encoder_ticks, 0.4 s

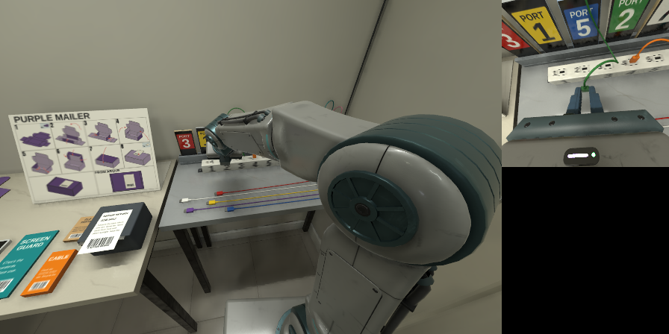R joints -12 3 20 109 -24 37 43, 528 225 98, 59 9 -80, 9 -99 -5, 14. Torso joints 219. Head -2 38. Camera 10 147 464, 79 -3 -61, -3 -100 0
1915,2077,2279,3285,1771,2467,2537,14,219,2026,2479

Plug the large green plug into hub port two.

1906,2154,2264,3240,1666,2419,2574,0,219,2026,2478
